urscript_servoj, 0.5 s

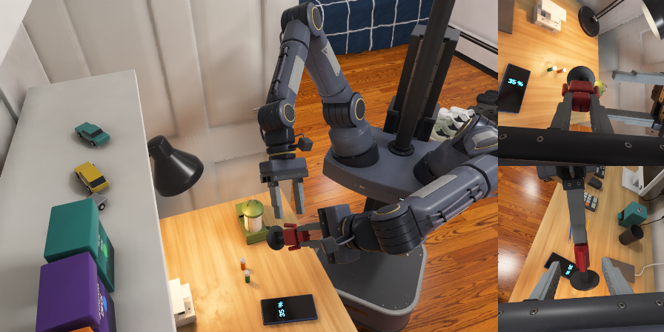R joints 9 17 11 97 8 32 -80, 572 -180 1071, 56 41 -72, 81 -45 38, 57. L joints -10 66 31 37 1 75 -15, 610 -127 1055, -12 -76 -64, -58 -47 66, 23. Torso joints 492. Camera 1092 22 1707, -65 -38 -66, -46 88 -5
servoj([0.1596, 0.2921, 0.1992, 1.6844, 0.1372, 0.5666, -1.3934]) # right
rq_move(123) # right
servoj([-0.1790, 1.1482, 0.5488, 0.6482, 0.0238, 1.3126, -0.2632]) # left
rq_move(202) # left
set_torso([0.492])

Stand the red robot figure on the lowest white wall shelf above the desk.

servoj([0.1397, 0.3505, 0.1939, 1.6716, 0.1167, 0.5110, -1.3826]) # right
rq_move(141) # right
servoj([-0.1815, 1.1493, 0.5491, 0.6406, 0.0237, 1.3190, -0.2617]) # left
rq_move(255) # left
